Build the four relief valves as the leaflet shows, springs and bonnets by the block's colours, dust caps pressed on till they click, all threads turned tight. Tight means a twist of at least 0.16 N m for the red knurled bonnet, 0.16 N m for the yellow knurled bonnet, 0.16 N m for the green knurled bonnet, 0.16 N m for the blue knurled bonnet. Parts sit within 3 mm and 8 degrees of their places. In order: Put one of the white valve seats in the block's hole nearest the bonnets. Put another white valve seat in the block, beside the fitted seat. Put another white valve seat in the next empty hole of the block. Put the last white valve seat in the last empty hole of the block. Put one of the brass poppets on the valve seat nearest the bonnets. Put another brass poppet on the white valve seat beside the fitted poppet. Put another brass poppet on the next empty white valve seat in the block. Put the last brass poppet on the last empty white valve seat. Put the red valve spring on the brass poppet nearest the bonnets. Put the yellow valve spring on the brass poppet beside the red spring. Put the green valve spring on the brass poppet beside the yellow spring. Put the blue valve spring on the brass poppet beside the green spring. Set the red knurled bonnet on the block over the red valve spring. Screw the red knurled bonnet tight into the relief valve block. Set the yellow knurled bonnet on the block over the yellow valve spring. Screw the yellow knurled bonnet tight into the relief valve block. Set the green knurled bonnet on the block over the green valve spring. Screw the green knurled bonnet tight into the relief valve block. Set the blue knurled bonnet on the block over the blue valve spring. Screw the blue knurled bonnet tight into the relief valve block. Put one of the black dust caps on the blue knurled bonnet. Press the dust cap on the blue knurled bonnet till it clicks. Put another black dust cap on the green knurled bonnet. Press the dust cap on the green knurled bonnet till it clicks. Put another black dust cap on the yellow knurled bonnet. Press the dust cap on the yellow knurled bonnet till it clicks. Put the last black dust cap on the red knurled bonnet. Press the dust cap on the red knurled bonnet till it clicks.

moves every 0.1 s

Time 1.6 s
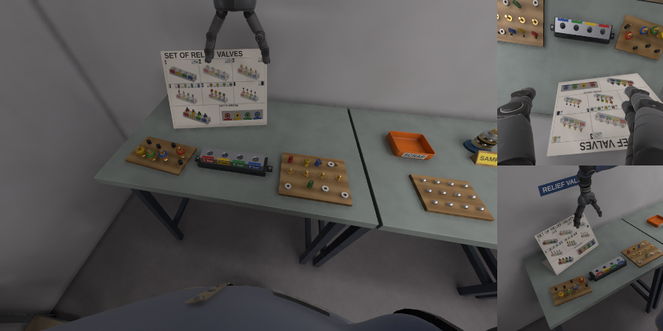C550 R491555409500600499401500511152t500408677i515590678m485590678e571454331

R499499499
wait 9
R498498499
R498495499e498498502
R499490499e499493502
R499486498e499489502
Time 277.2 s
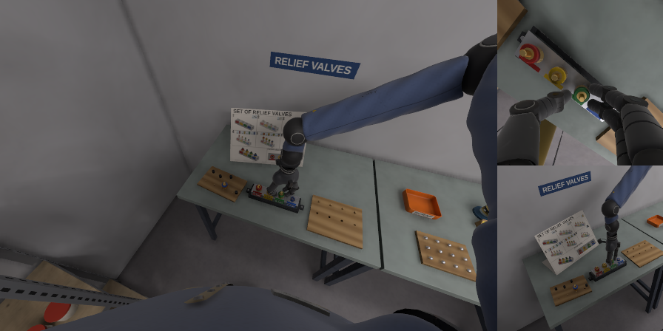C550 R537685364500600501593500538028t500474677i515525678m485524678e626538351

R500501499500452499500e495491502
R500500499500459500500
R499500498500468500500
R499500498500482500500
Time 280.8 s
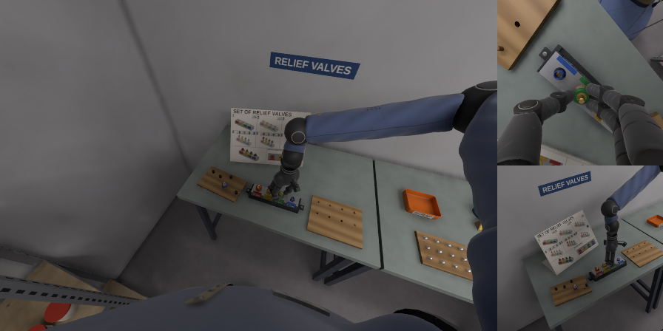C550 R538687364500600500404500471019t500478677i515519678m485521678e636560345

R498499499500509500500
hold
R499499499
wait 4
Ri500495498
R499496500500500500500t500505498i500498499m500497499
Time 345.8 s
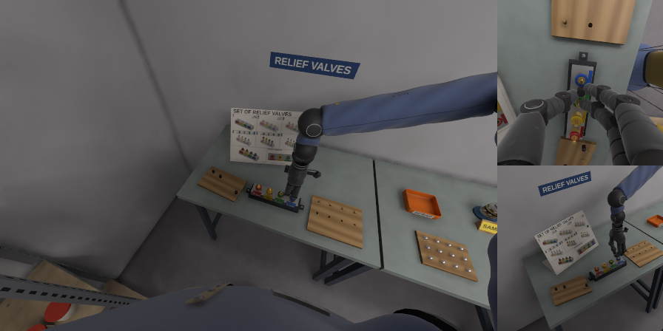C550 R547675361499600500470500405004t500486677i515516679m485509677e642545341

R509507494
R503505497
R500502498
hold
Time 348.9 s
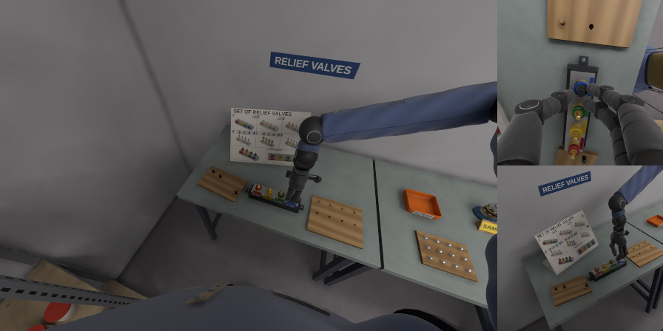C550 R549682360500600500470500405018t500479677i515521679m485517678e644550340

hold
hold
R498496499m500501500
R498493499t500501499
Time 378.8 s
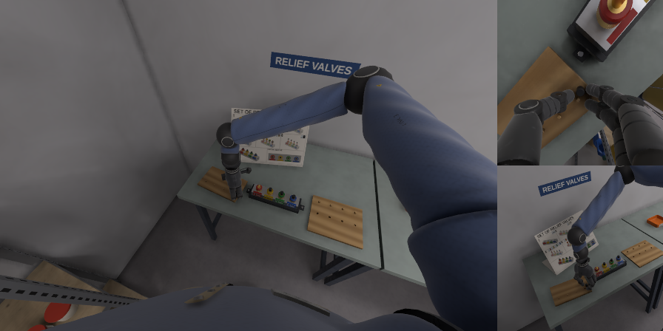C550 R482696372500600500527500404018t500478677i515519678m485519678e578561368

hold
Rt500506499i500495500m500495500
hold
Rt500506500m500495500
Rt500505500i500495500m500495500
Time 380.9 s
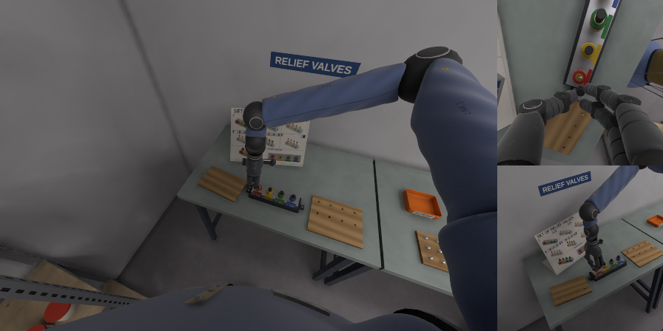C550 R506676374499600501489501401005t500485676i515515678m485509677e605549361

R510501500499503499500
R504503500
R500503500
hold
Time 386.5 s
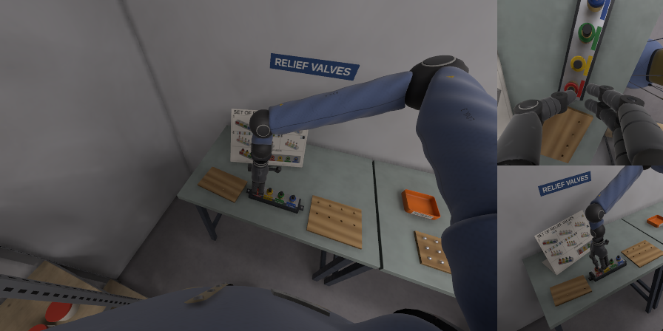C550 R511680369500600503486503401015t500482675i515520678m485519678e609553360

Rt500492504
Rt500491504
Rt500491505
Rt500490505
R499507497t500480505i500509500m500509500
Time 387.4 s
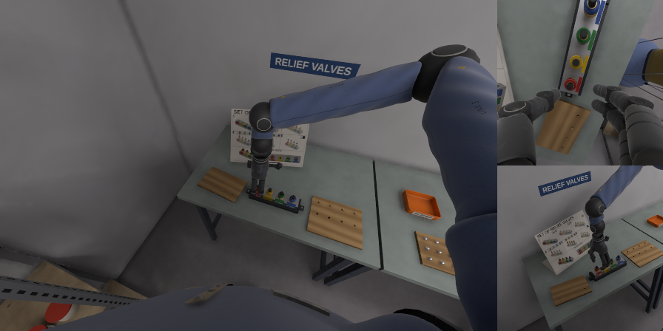C550 R510670366500600501486501401057t500453678i515532678m485532678e610547359

R494454483t500511498e494450498
R494465483t500511499e494463498
R494474488t500506499e497478498
R496486493e501491498
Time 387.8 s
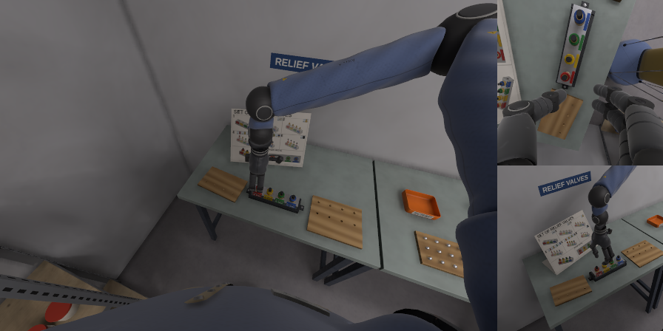C550 R509656362500600501486501401045t500465677i515533678m485533678e608530359

R498494497
hold
hold
hold
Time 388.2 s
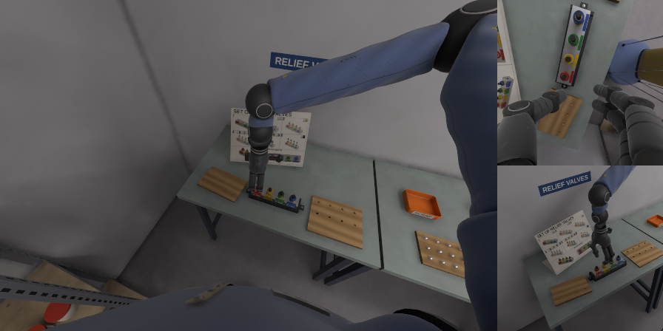C550 R508655361500600500486500401045t500465677i515533678m485533678e608529358

hold
hold
hold
hold
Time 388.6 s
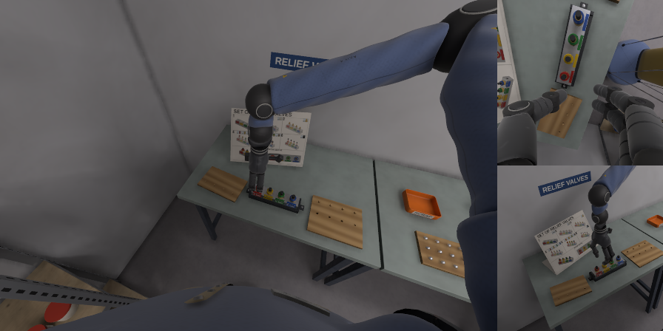C550 R508655361500600500486500401045t500465677i515533678m485533678e608529359

hold
hold
hold
hold
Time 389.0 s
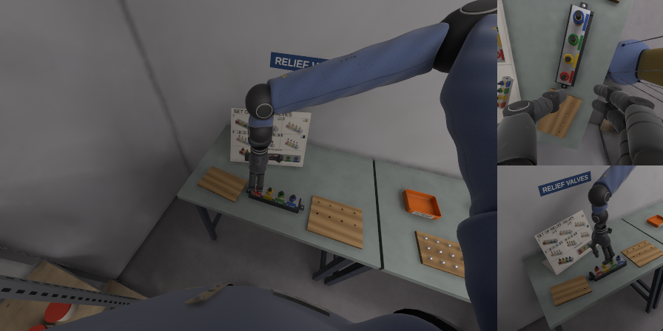C550 R508655361500600500486500401045t500465677i515533678m485533678e608529358

done
